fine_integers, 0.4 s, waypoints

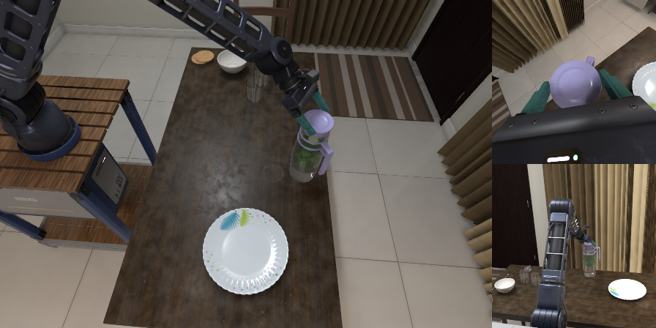R 1074 -95 293, 65 -33 -68, -45 -89 0, 92. Camera 906 -656 878, -4 55 -83, 100 8 0
107434,-9548,29261,26475,-6340,11505,9229

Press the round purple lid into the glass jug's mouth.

107437,-9533,28032,26467,-6340,11508,7982
